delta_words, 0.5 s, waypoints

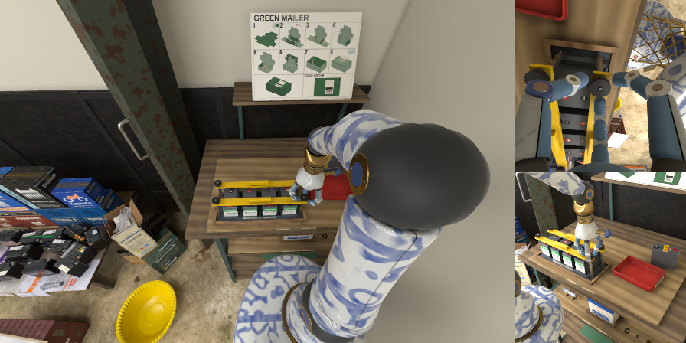R 170 558 383, 0 100 -1, -35 -1 -94, 35, tips 0 -26 146, 22 13 146, -22 13 147. Base. Camera 1548, 0 74 67, 100 0 0

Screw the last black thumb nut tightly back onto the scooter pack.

R right 2 up 1 tipaway 0 close 9t500505500i496498500m504498500 B500500500
